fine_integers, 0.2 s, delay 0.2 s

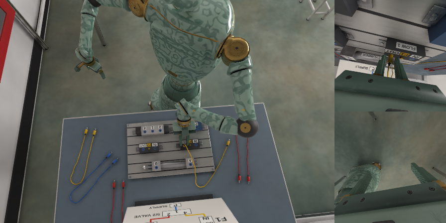R 347 -452 776, 0 0 -100, 0 -100 0, 110. L 433 264 866, 51 42 -75, -63 77 0, 24. Base. Camera 657 284 1904, -29 -17 -94, -56 83 2
34699,-45194,77576,31407,22,-8,11000,43324,26351,86563,-8171,22985,3175,2354,0,0,0

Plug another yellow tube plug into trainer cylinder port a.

34702,-45198,77555,31407,23,-3,11000,42302,25800,89239,-8180,23159,3219,2354,-8,5,1
